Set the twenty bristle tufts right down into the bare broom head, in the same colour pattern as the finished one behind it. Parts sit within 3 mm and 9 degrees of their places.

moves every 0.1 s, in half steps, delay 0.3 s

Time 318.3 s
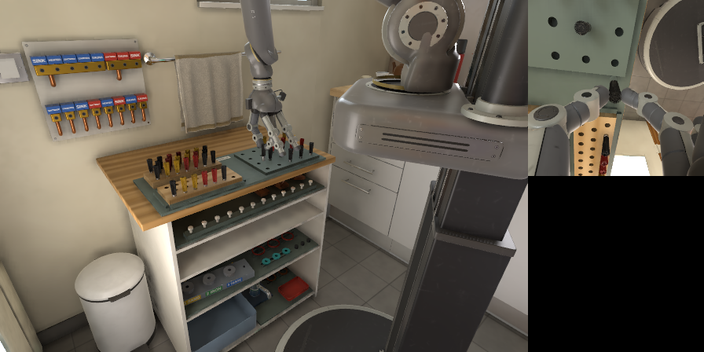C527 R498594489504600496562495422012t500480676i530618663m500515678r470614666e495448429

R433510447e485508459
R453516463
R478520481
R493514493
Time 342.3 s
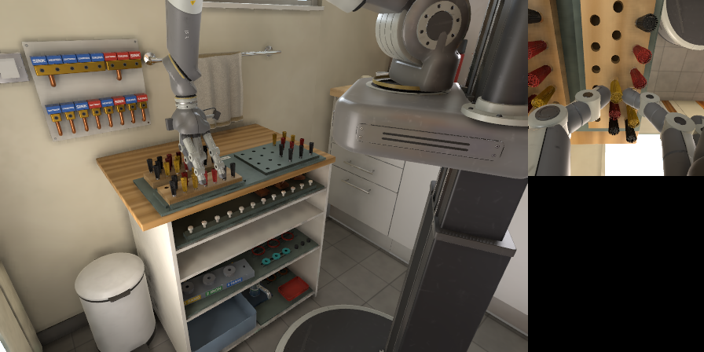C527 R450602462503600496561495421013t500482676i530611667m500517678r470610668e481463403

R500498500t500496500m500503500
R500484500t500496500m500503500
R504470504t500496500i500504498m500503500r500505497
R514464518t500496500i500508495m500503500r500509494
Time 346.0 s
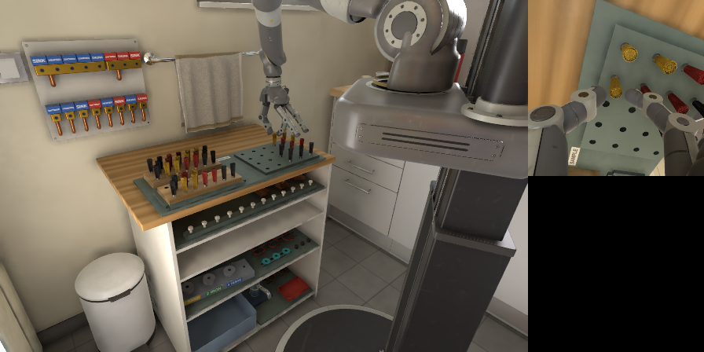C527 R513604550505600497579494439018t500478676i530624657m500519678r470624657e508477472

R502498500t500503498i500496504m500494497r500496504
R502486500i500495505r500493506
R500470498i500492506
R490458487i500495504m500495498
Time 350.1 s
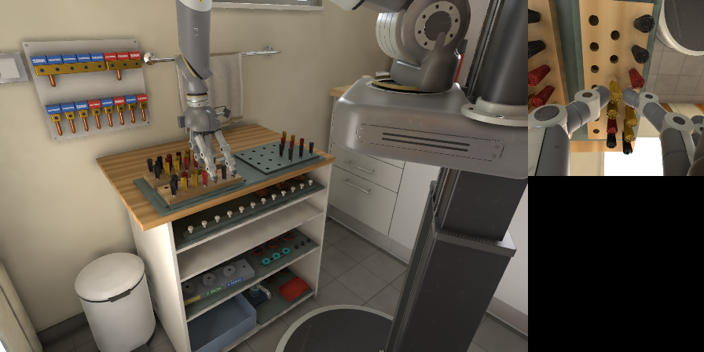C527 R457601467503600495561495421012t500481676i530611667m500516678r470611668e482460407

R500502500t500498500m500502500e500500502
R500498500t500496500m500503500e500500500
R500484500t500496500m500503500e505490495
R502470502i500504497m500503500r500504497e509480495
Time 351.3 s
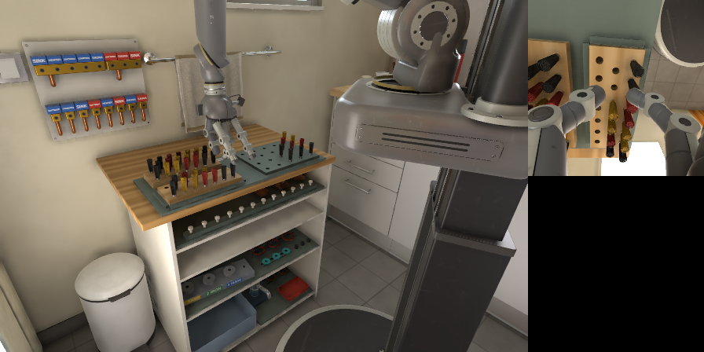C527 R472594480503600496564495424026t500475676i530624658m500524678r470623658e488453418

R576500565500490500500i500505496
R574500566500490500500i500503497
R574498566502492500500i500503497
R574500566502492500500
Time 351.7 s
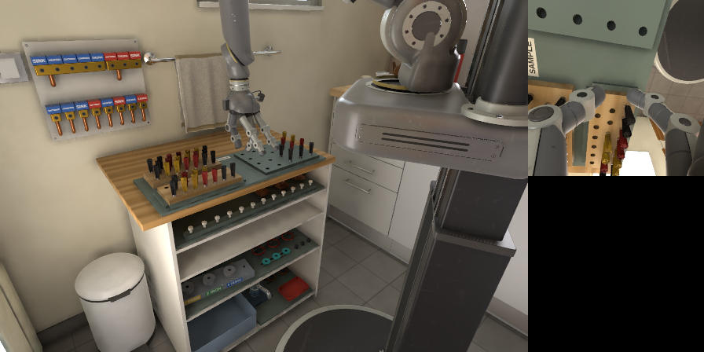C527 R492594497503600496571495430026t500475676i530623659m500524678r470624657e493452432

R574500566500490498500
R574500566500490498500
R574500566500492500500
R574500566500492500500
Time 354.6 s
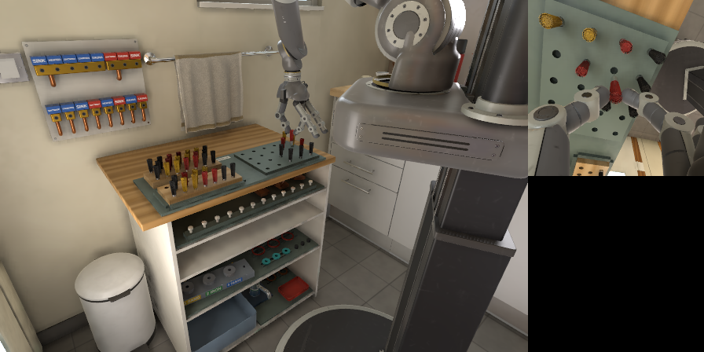C527 R527590528504600497578495438013t500481675i530616664m500516678r470616665e510453460

R426506432500512498500r500497502
R422510433500510500500
R424512433498510500500
R423512431498512500500
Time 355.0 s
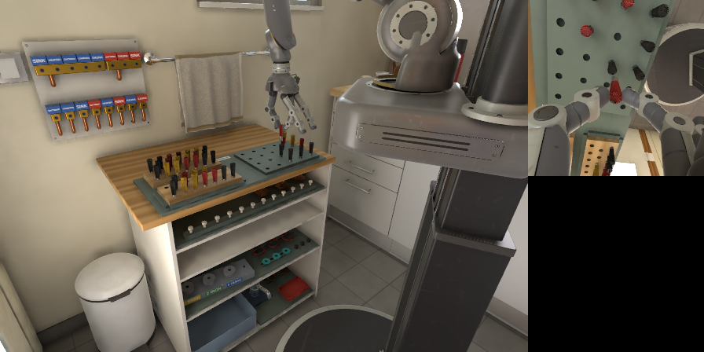C527 R511586514504600497571495430013t500481675i530610667m500516678r470612667e503449447

R423512431500510500500
R423512431500510500500
R423512431498512500500
R423512431498510500500e477508444
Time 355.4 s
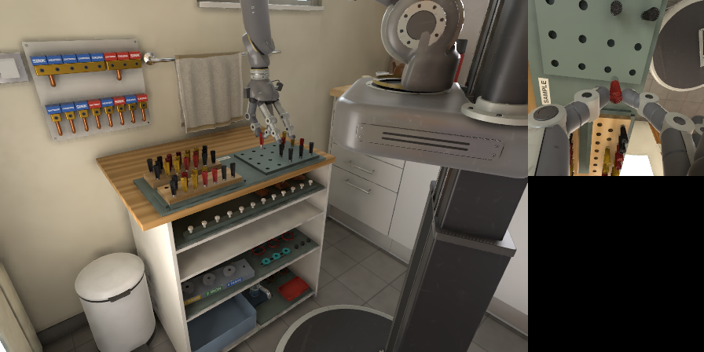C527 R494589498504600496565495425013t500481675i530610667m500516678r470611667e495449434

R424512433e482506446
R424512433500502502500
R428516436
R437520443
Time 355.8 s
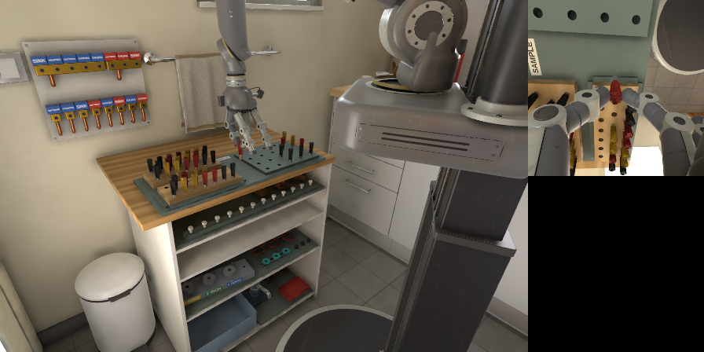C527 R479592485504600496561494421013t500481675i530610667m500516678r470611667e490452421

R455524461
R475524479
R491514493
R500504498500500500500
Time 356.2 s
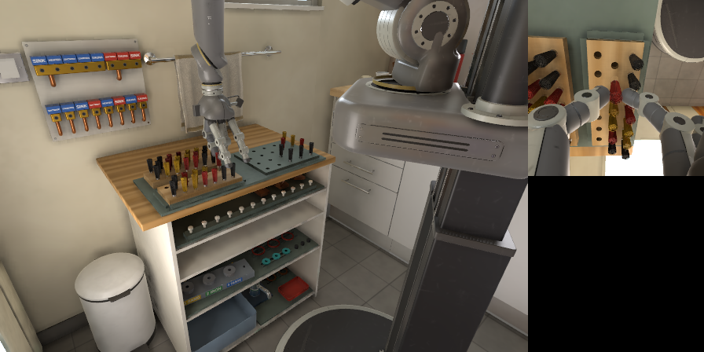C527 R464597472503600496560495421013t500481675i530610667m500516678r470611667e485456411

R502500500
hold
hold
R500504502
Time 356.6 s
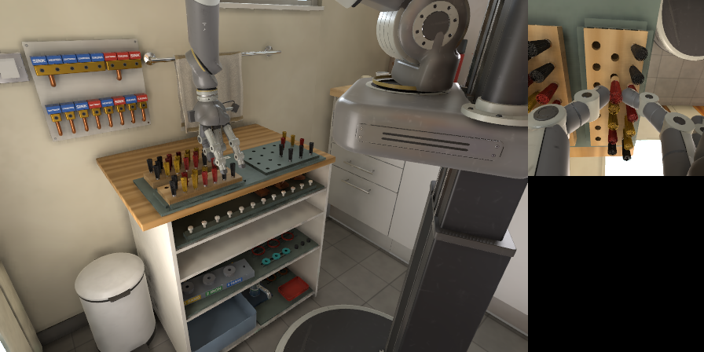C527 R464598472503600496560495420013t500481675i530610667m500516678r470611667e484457411

R500508502
R500512502
R500512500
R500506500
hold
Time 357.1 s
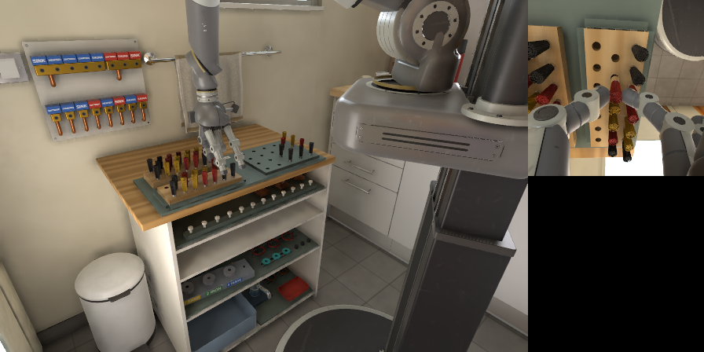C527 R464600472503600496560494420013t500481675i530610667m500516678r470611667e484458411

hold
R500506500
R500512500m500497499
R498510500t500501500m500499500
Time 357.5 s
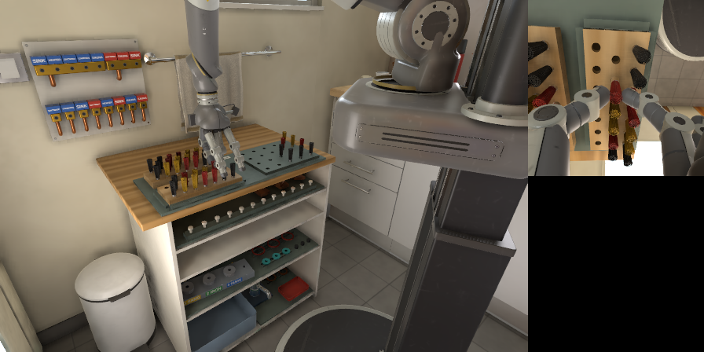C527 R464600472503600496560495420013t500481675i530610667m500516678r470611667e484459412

R500504500t500499500m500501500
R500502500t500497500m500502500
R500498500t500496500m500503500
R500484502
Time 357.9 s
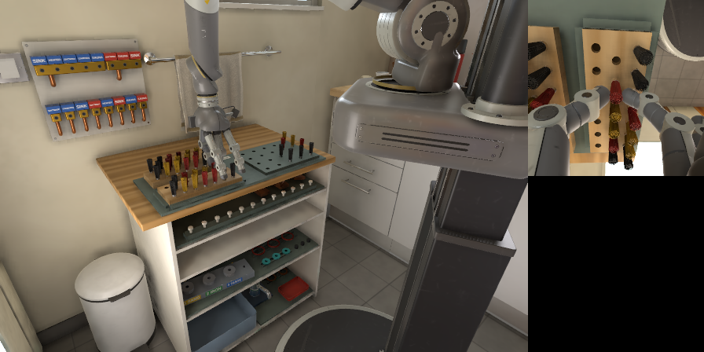C527 R463602472503600496560495420014t500481676i530610667m500517678r470611667e483460412

R504470504t500497500i500505497m500504500r500505497
R520464512t500497500i500509494r500509493
R539468522500498500500i500510493r500509492
R561480537500494500500i500509493r500505496
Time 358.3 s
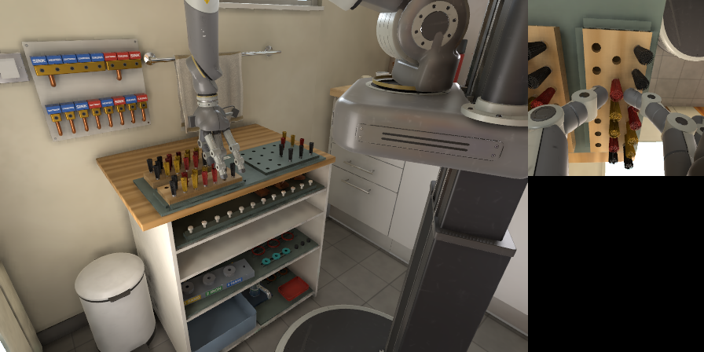C527 R464599473503600496560495421021t500477676i530611667m500521678r470613667e484458411

R576492549500490500500m500501500r500509492
R583498555500488500500i500504497
R585500554500486500500r500505496
R587500552500486500500r500504496
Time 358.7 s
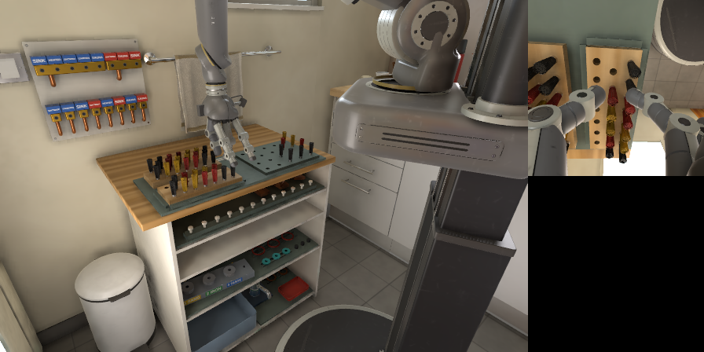C527 R476594480503600496564495423025t500475676i530623659m500523678r470620662e489452418

R585500552500486498500r500503497
R585500554500488498500r500501499e534490564
R585500554500488500500e538490566
R587500554500486500500e538494562
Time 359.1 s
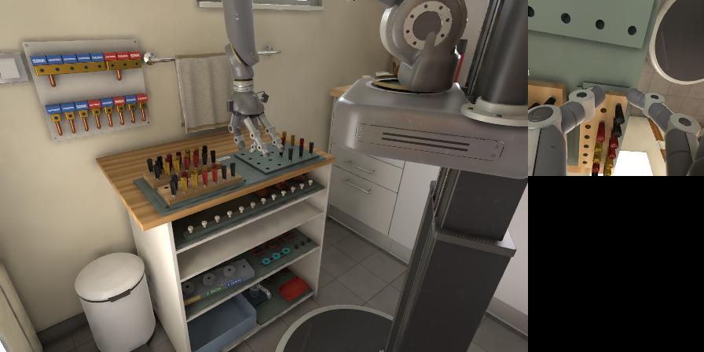C527 R493594491503600496571495430026t500475676i530625657m500523678r470624658e495449431

R585500552500488500500
R578504549
R572510544500498498500
R550518530
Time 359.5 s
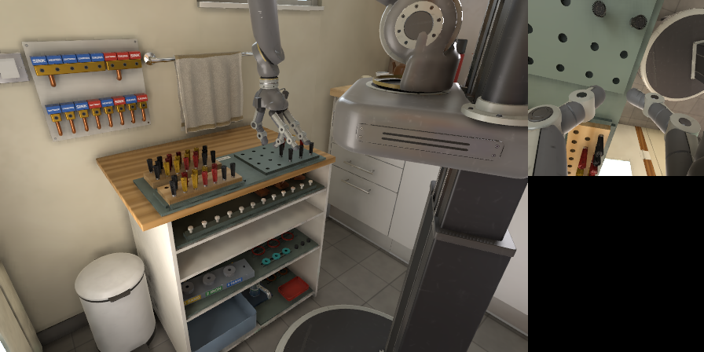C527 R512594503504600496578495438026t500475676i530625657m500523678r470625657e504448446

R524522517
R509514505
R502504500
hold
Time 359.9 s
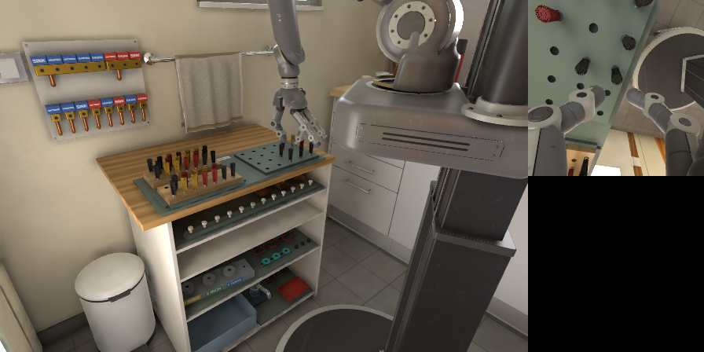C527 R526597511504600496579494439026t500475676i530625657m500523678r470625657e508451455

hold
R500512500
R500524500t500504500m500495500
R500528500m500494500
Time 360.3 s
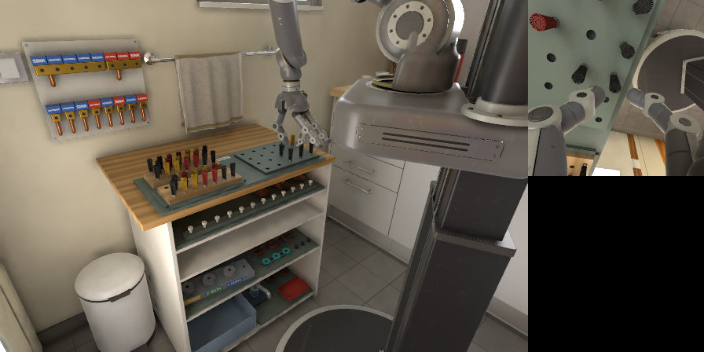C527 R526599511504600496579494439026t500475676i530625657m500523678r470625657e508451455

R500526500t500504500m500494500
R500516500t500504500m500494499
Rt500504500m500494499
Rt500501500m500499500
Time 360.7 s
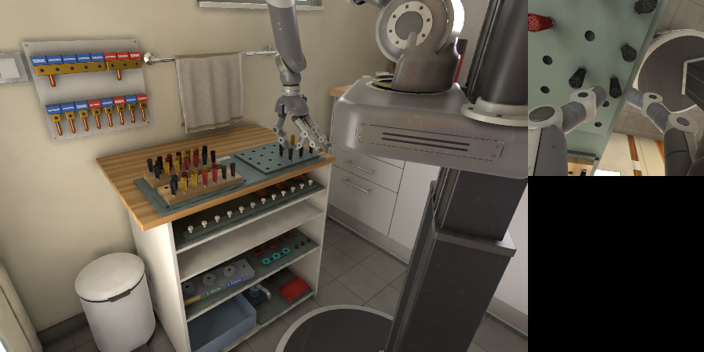C527 R526604511505600496579494439017t500478676i530625657m500518678r470625657e507455458

R500496498t500502499i500499501m500496498r500498502
R500484500i500496503r500494505
R498470498t500503499i500494505m500495498r500494505
R487460491i500495504r500495504
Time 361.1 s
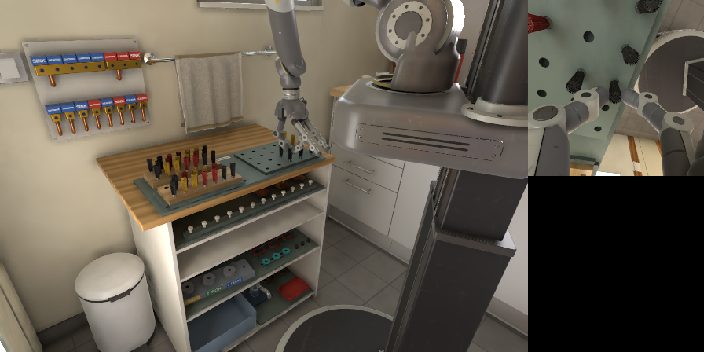C527 R526605511504600496579494439014t500479676i530625657m500516678r470624657e507455458

R472456483500502500500i500493505r500494504
R446466466500510500500i500493505r500494504
R422480451500518500500i500494504r500494504
R409492444500522500500
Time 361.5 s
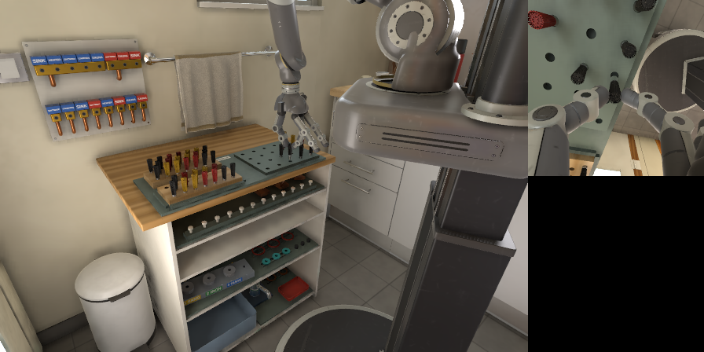C527 R523596509504600497579495439013t500480676i530618663m500515678r470617663e507450452

R406498441500522500500i500497502
R409500442500522500500
R409500442500520500500e466510438
R407502443500512500500e471510439
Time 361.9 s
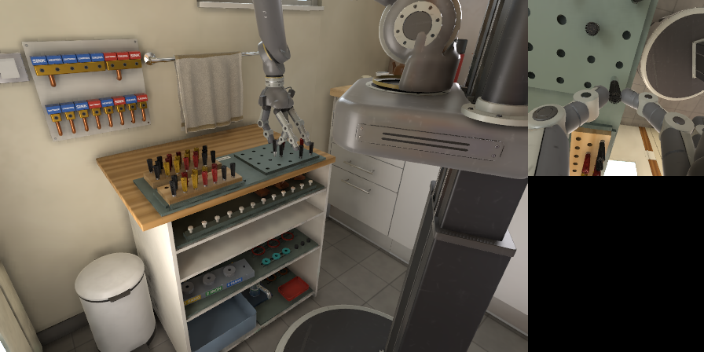C527 R507594499504600496570495428013t500480676i530612667m500515678r470612667e497449437

R407502445e475512441
R413506446
R422510451
R446516466
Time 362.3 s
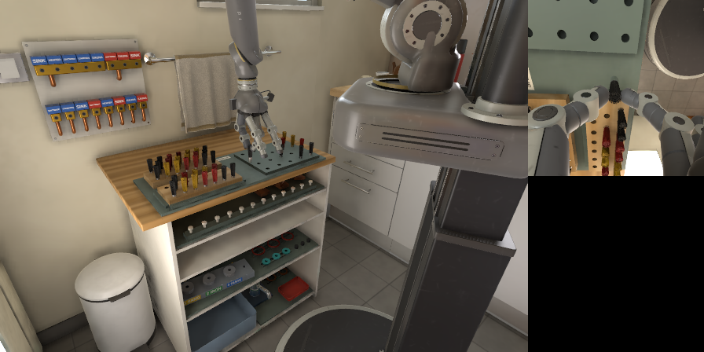C527 R483594485503600496560495420013t500480676i530611668m500515678r470611667e490451422

R470520481
R489514493
hold
hold
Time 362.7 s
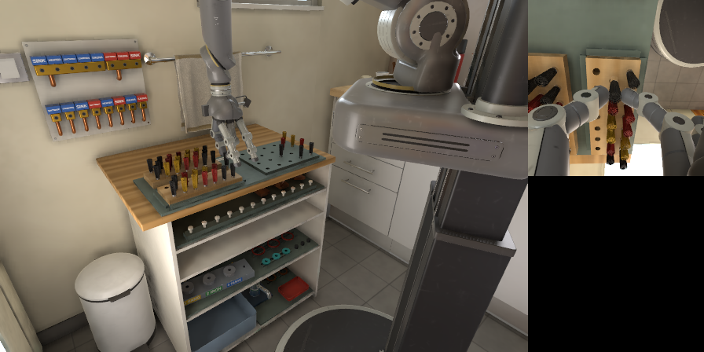C527 R471597477504600496561495421013t500480676i530611668m500515678r470611667e486456415

hold
R500504502
R502508502
R502510500
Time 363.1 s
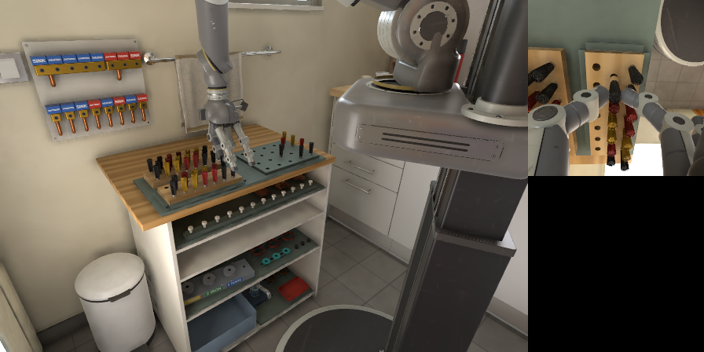C527 R470598477503600496561495421013t500480676i530611668m500515678r470611667e486456415

R500510500
hold
R500502502
hold
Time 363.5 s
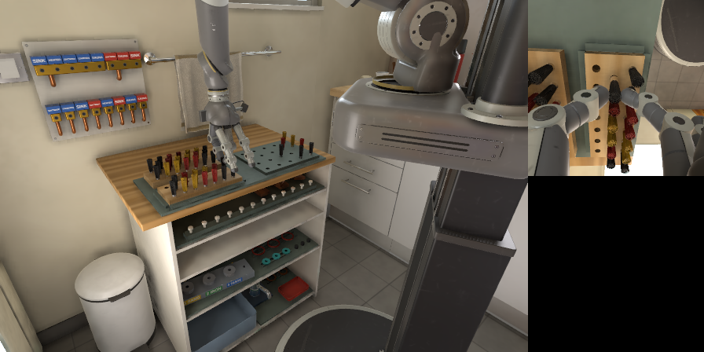C527 R470600477503600496561495421013t500480676i530611668m500515678r470611667e485457416

R502500500
hold
R500506500
R498512500m500497499
R498510500t500501500m500499500
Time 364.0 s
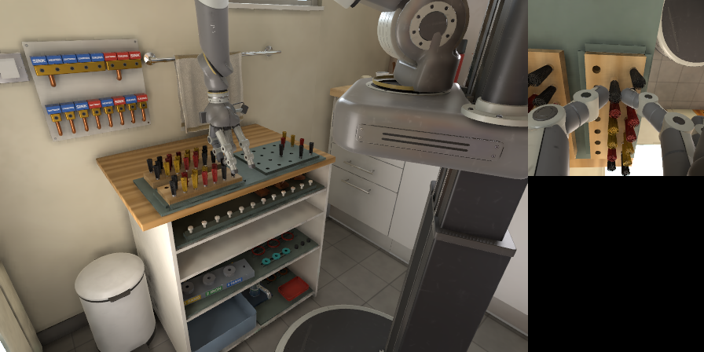C527 R471600477503600496561495421013t500480676i530611668m500515678r470611667e485457416

R500506500t500499500m500501500
Rt500498500m500502500
R500498500t500496500m500503500
R500484500t500497500
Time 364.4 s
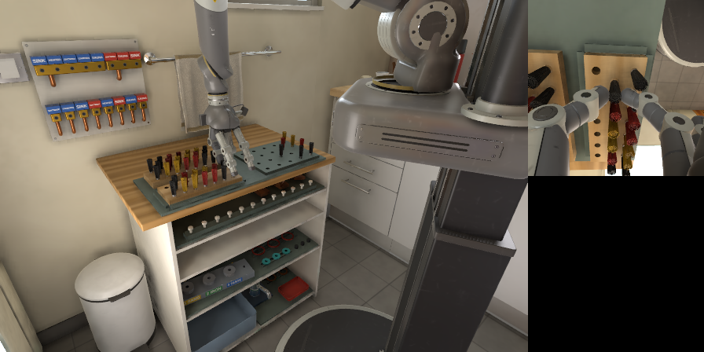C527 R470602477503600496561495421014t500479676i530611668m500516678r470611667e485459417

R504468504t500497500i500505497m500505500r500504497
R520464518i500509494r500509494
R536468534i500510492r500510493
R554482552498494500500i500508494r500508494
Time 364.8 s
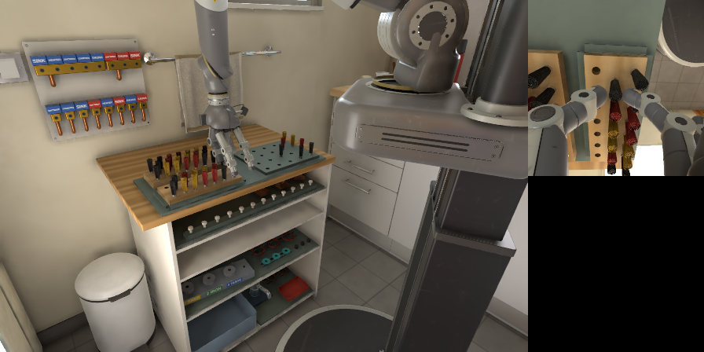C527 R470600477503600496561495421020t500476676i530611667m500519678r470611667e486456416

R570494566498486500500i500505495m500501500
R577498571500484500500i500503497r500502498
R575500572500484500500i500502498r500502498
R575500570500482498500
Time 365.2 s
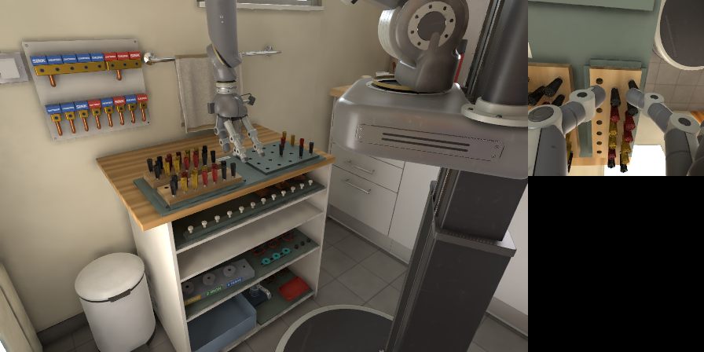C527 R480594486503600496564495423025t500475676i530622659m500523678r470623659e490453425

R575500570500482498500r500503497
R577500571502484500500
R575500572502486500500r500504496e540500568
R572504566500492500500e538506564
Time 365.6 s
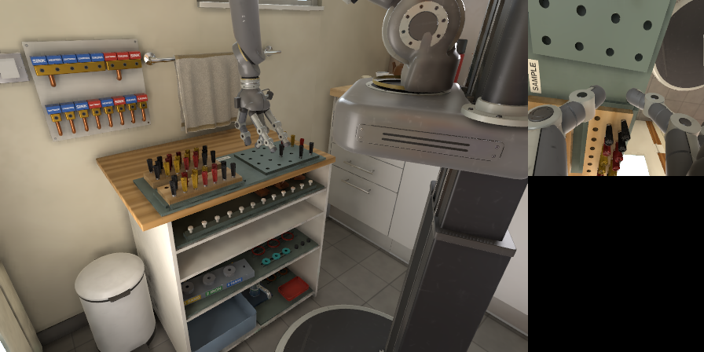C527 R497594502504600496574494432025t500475676i530624657m500523678r470622659e496453440

R563508559
R545518541
R523522521502500500500
R509516507
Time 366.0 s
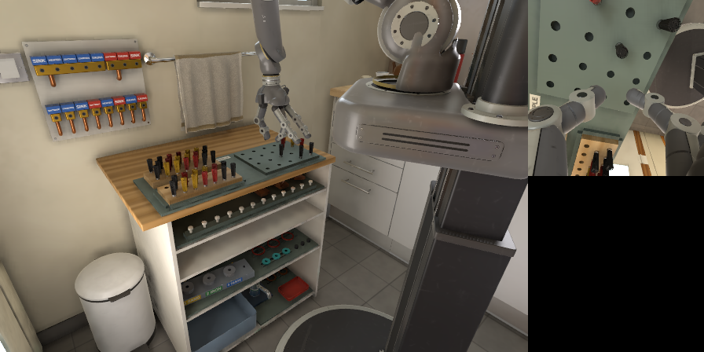C527 R514595517504600496579494439025t500475676i530624657m500523678r470622659e504454454

R500504502
hold
hold
R500512500
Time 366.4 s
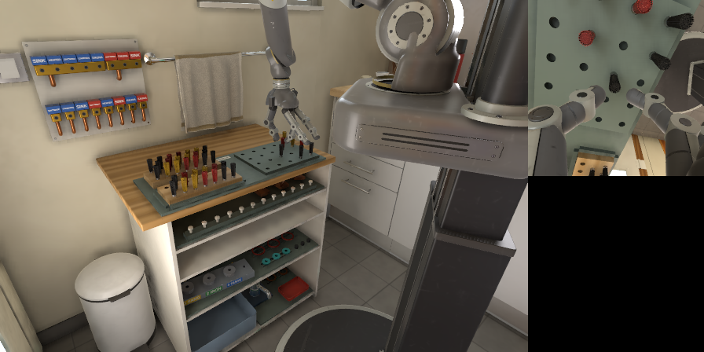C527 R519599522504600497579495439025t500475676i530624657m500523678r470622659e505457458

R500524500t500504500m500496500r500503497
R498528500t500505500m500495500
R500526500t500505500m500495500
R500514498t500505500m500495500
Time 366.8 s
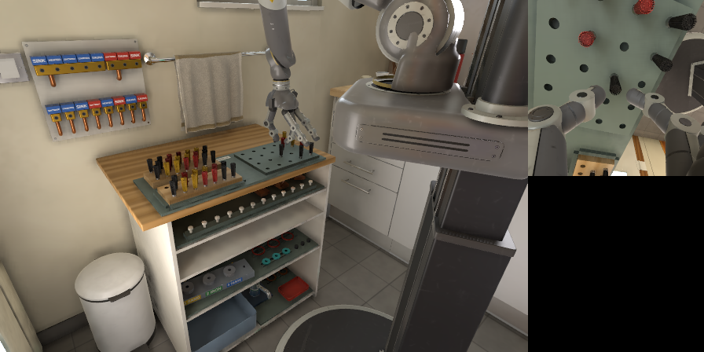C527 R519601522504600497579495439024t500475676i530624657m500522678r470622660e505459459

R500504498t500505500m500495500
Rt500502500m500499500
R500498500t500502499i500498502m500496498r500502498
R500486500i500495504m500495498r500499500
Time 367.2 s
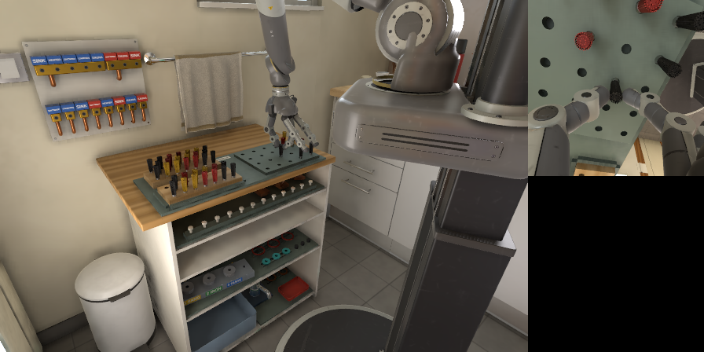C527 R518605522504600497579495439013t500481676i530624657m500517679r470621660e504461460

R500472498t500503499i500494505m500493498r500498501
R491460491i500493505m500494498r500499501
R478456482t500504499i500494505r500501499
R451466463500504500500
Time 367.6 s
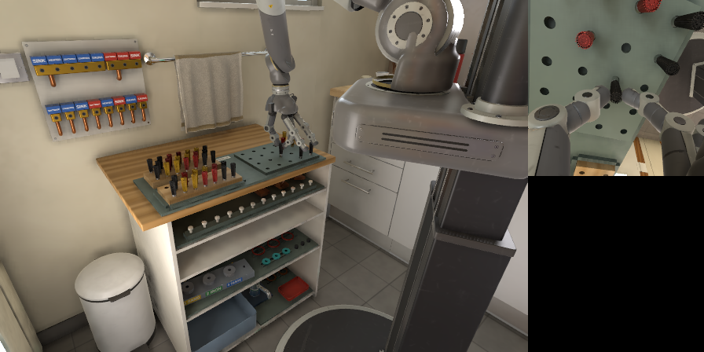C527 R518602521504600497579495439013t500481676i530620660m500517678r470616664e505459458

R429478448500508500500i500495504r500501499
R418490439500510500500i500495503r500497502
R416498435498510498500
R416500435498508498500
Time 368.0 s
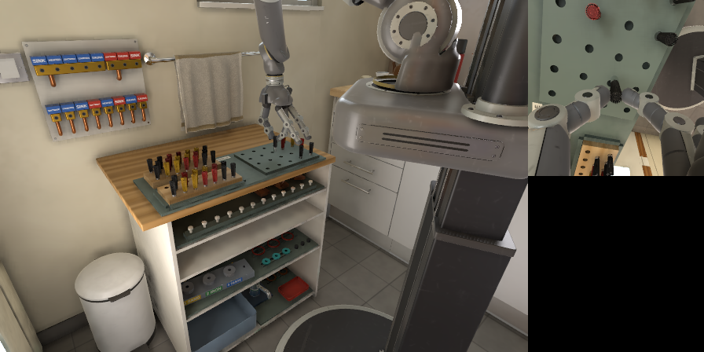C527 R508594514504600497577495437012t500481676i530614665m500516678r470617664e501453448

R416500437500508500500r500497502
R416500435500510500500
R416500435500510500500r500497502
R414502436500510502500
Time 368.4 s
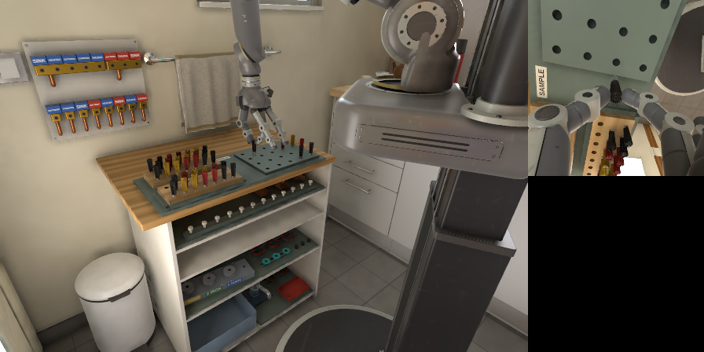C527 R489594500504600496572495431012t500481676i530610667m500516678r470613666e493454434

R416502435500508502500e482508448
R416500435498508500500
R416498437498510500500
R416500437500510500500
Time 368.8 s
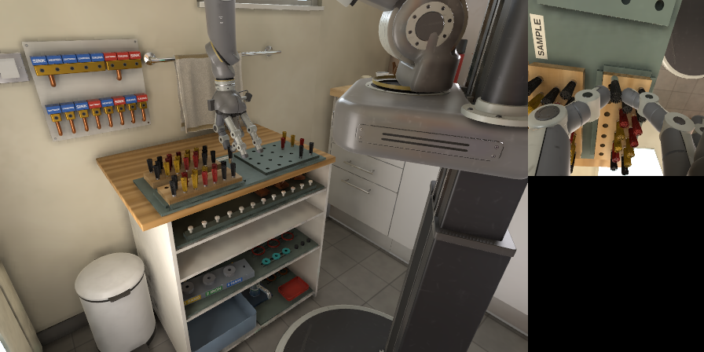C527 R468594483504600496566495425012t500481676i530610667m500516678r470611668e487456420

R416500435500508500500
R416500435
R418502437
R421506441500500502500
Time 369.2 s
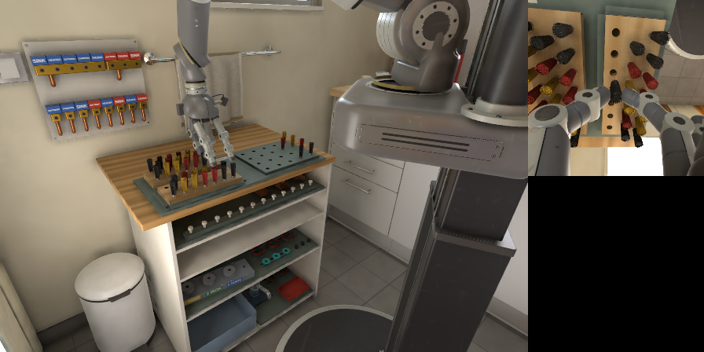C527 R448594469504600496561494421012t500481676i530610667m500516678r470611668e483460407

R429510446
R451516461
R474520481
R489514493
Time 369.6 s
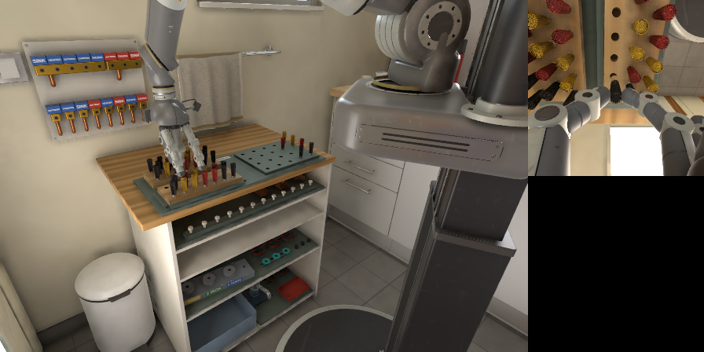C527 R432595457504600496561495421012t500481676i530610667m500516678r470611668e480467398

hold
hold
hold
R500504502
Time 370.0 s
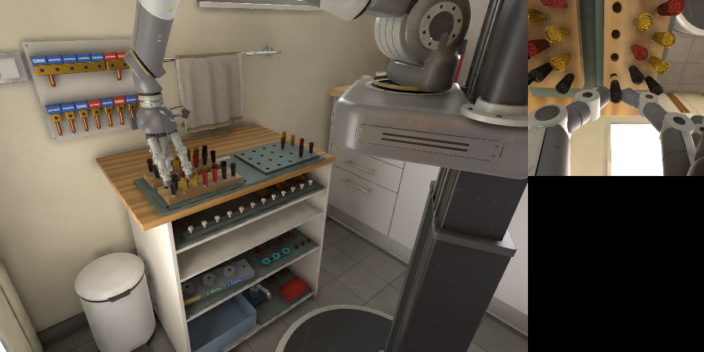C527 R430598455503600496561495421012t500481676i530610667m500516678r470611668e478470397

R500508502
R500510502
R500510500
hold
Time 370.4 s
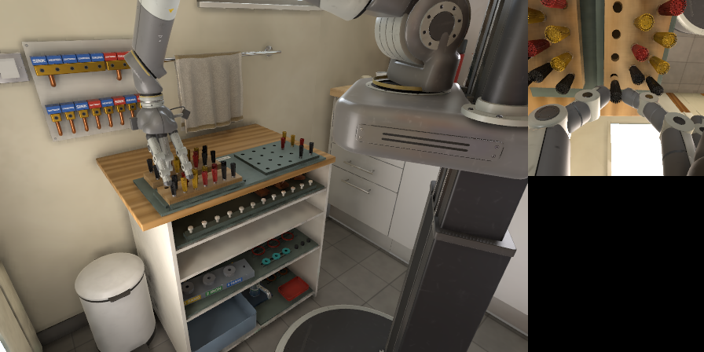C527 R430599455503600496561495421012t500481676i530610667m500516678r470611668e478470398

R500502500
hold
hold
R500506500
